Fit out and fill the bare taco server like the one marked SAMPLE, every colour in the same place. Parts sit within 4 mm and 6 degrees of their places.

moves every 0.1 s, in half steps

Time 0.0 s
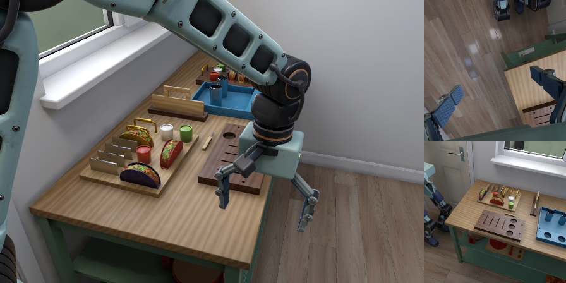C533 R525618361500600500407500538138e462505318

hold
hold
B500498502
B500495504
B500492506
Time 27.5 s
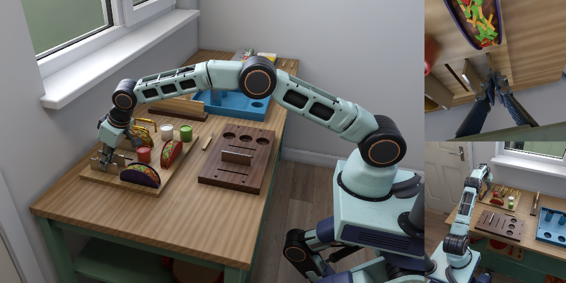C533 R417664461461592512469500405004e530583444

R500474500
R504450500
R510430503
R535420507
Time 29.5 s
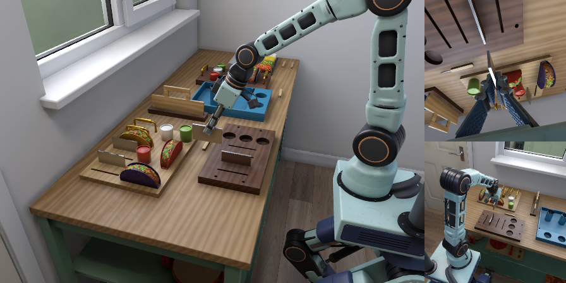C533 R503641480460591511471499404004e597531440

R600520521
R593532520
R585542518
R561548512
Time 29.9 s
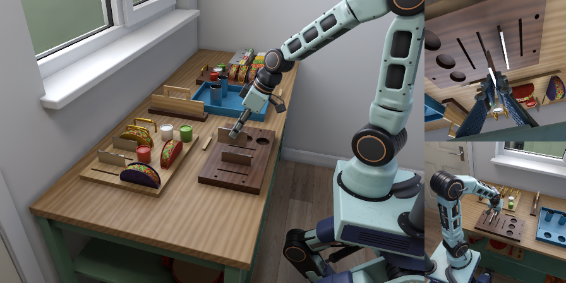C533 R523648484461591511471499404004e606530435

R539550507
R518542505
R505526503
hold
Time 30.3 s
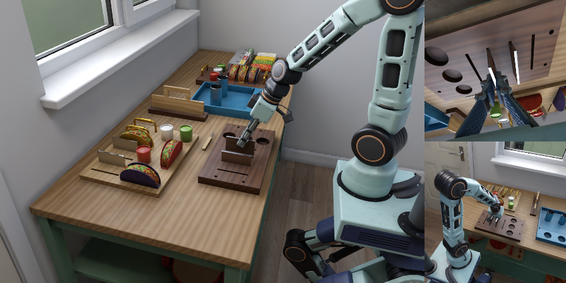C533 R528657486461591511471500404004e603530438

R500502500
hold
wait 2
R498500499
R498502499
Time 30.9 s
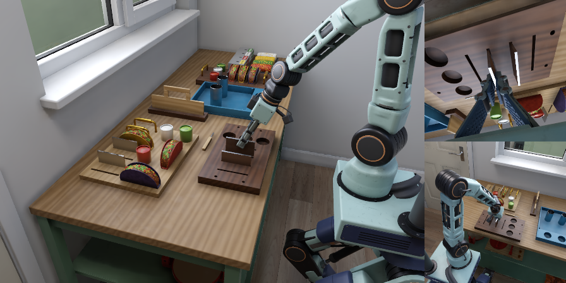C533 R528657486461592511471500404004e603530438

R498506499500498500500
R500510500
R500512500
R500512500
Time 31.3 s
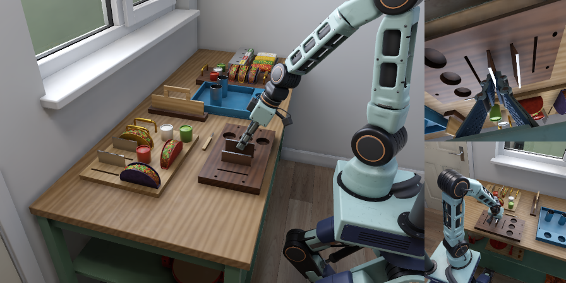C533 R528659486461592511472500404004e601530440

R500510500
R500510500
R500510500
R500512500
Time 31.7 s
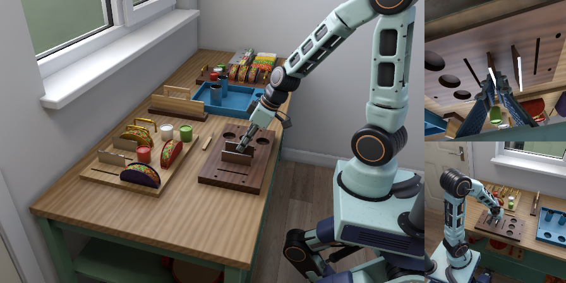C533 R528662486461592511472500404004e600531442

R500510500
R500506500
R500504500500500500511
hold
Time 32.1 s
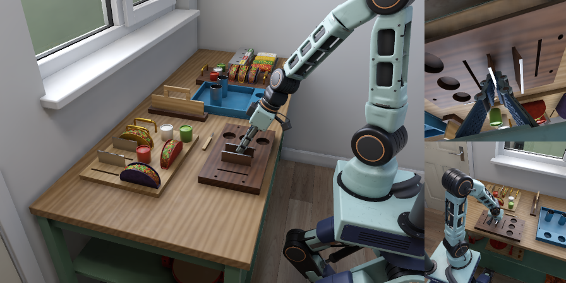C533 R528663486461592511472500404009e599531443

hold
hold
hold
hold
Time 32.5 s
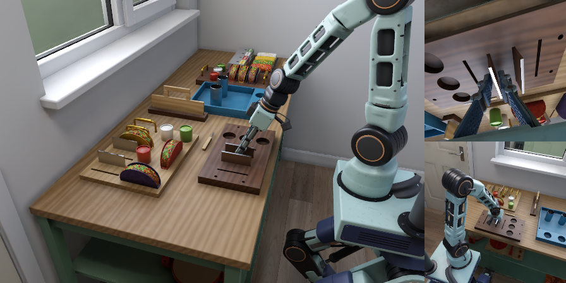C533 R528663486461592511472500404017e599531443

hold
hold
hold
R500488500
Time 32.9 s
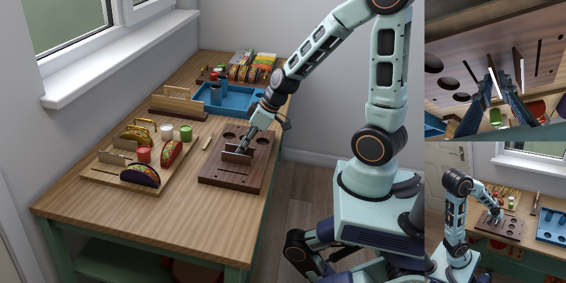C533 R528663486461592511472500404017e599531443

R500474500
R496456500
R485444499
R457448495
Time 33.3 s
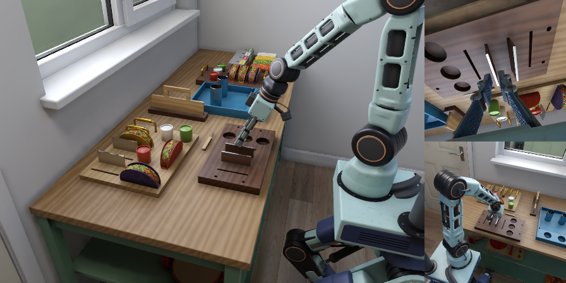C533 R525653485461591511472500404017e603530437

R428460491500502500505
R408474489
R400482487
R396490487
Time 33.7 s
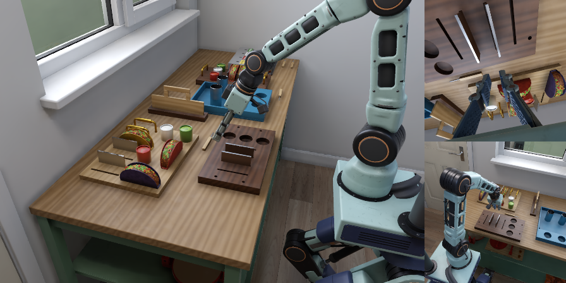C533 R505647483462592511471500404022e597531441

R396492487
R397494488
R396494487
R396494487
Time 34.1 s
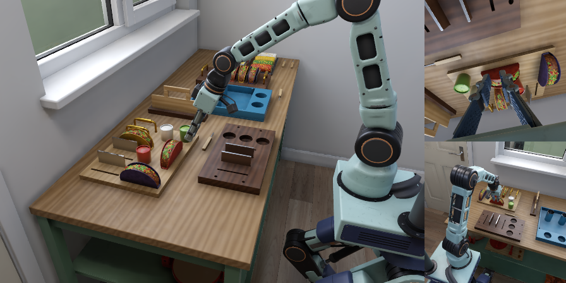C533 R482646480462592511471500404022e582536446

R398494487501502503500
R398494487
R397494488
R397494488
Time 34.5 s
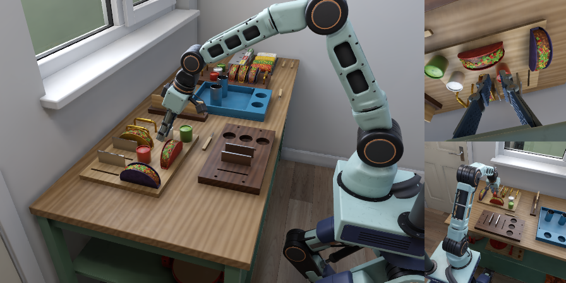C533 R460645477462592512470500405022e566543448

R396494487
R398496487
R397496488
R397500488501502503500
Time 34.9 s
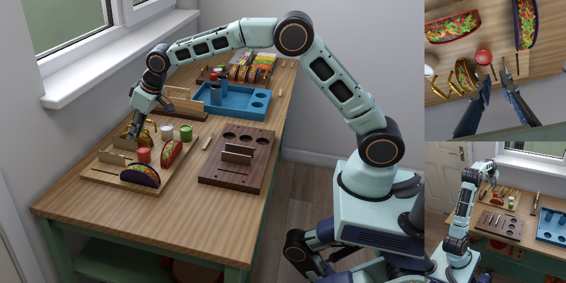C533 R438644474462592511470500405022e549556448

R404506489
R417514490
R438520494
R462518498
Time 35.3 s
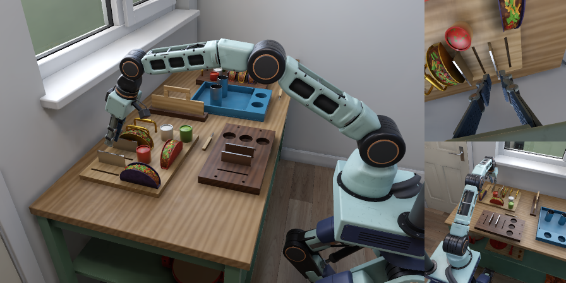C533 R422648472462592512469500405022e535574448

R483516498
R494510499
hold
R500500500500500500500
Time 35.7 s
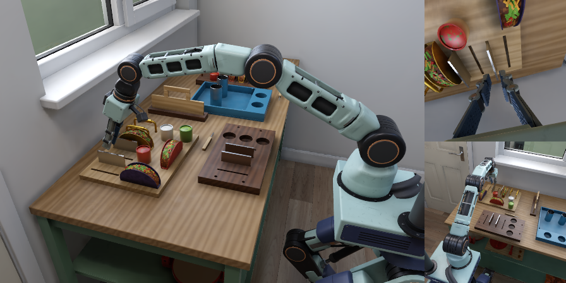C533 R421650472461592512469500405022e534576448

R500498500
hold
R500502500
R500508500
R500520500
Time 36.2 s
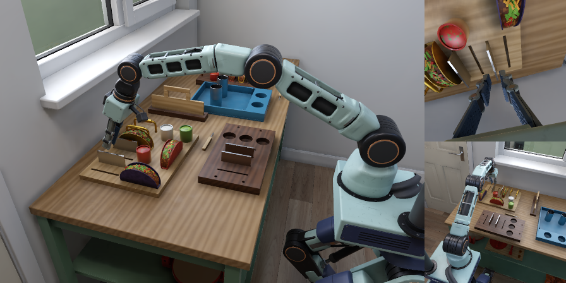C533 R421650472462592512469500405022e534577448

R500538500
R500550500
R500550500
R500542500
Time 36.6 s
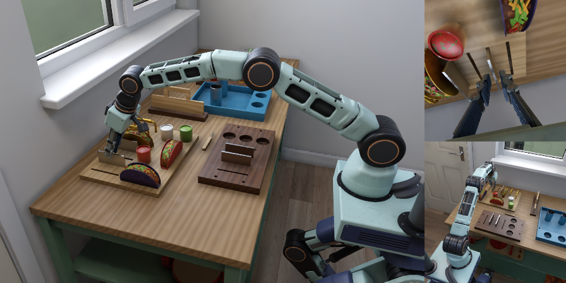C533 R421660472462592512469500405022e533579448

R500530500
R500520500
R500508500
hold
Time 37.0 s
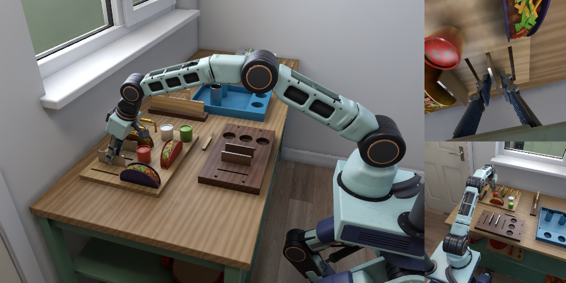C533 R421664472462592512469500405022e532580448

R500500500500500500478
hold
hold
hold
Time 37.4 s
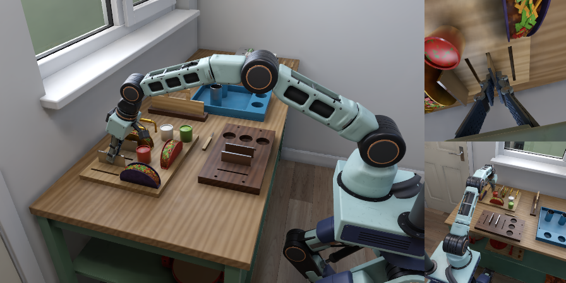C533 R421664472462592512469500405005e532580448

hold
hold
R500498500
R500488500
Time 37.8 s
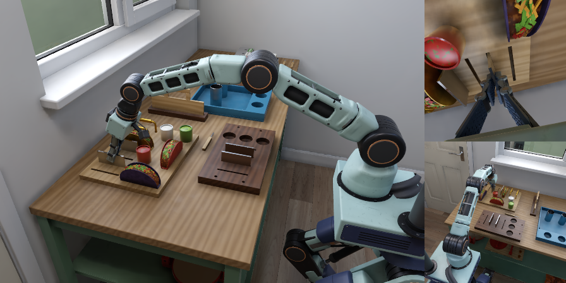C533 R421664472462592512469500405004e532580448

R500472500
R504448502
R510430503
R535424507
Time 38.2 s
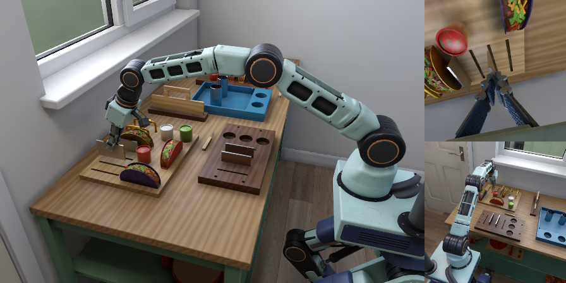C533 R422652472461591512469500405004e534576448

R563430513
R584444520
R597462522
R600480521499498497500
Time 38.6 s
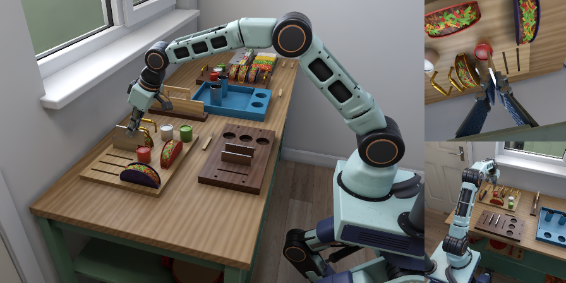C533 R441642477461591512469499405004e549557448

R603484523
R605492524
R603498523
R604500522
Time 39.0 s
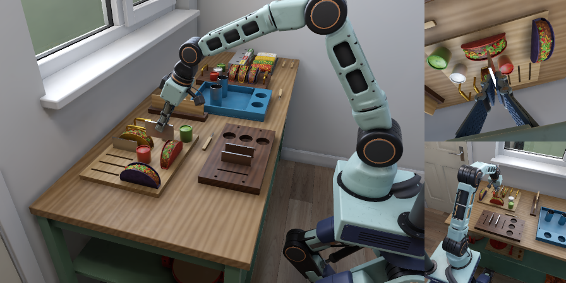C533 R464640482461591512470500405004e566543449

R601500522
R605500524
R605500524
R603502523499498497500
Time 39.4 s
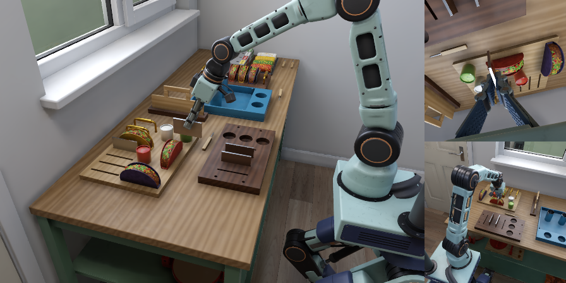C533 R486640487461591512470500405004e582536447

R601502522
R601504522
R603508523
R603514523
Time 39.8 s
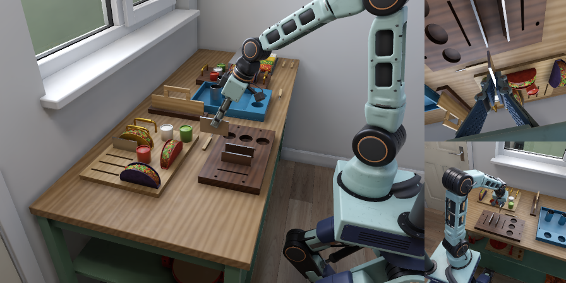C533 R509642492461591511471500404004e596531443

R601520522
R595530521
R587542519500498500500
R563550513
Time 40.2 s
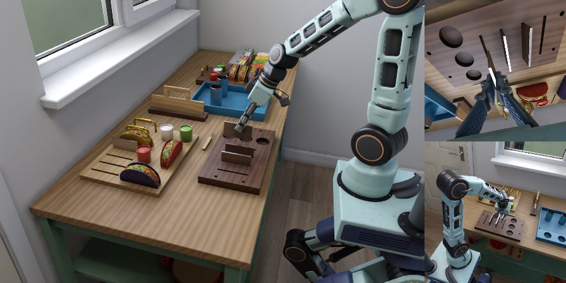C533 R528649497460591511471499404004e603530439

R538552509501500498500
R516540504
R506526501
hold
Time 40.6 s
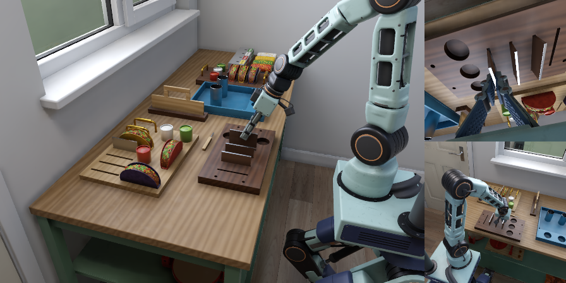C533 R532657498461592511471500404004e601531443

R500504500
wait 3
R498500499
R498504499
R498508499
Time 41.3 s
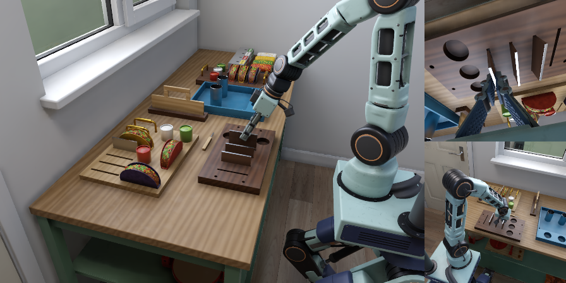C533 R532657498461592512471500404004e600531444

R500510500
R500510500
R500512500
R500512500
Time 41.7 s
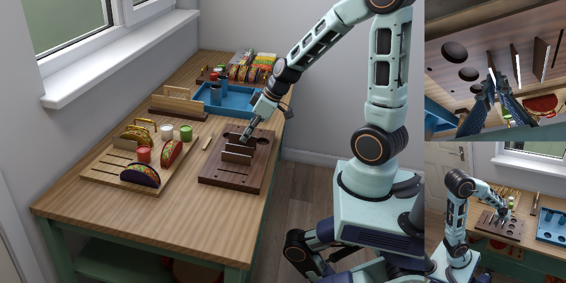C533 R531660498461592511471500404004e599531445

R500510500
R500510500
R500510500
R500508500
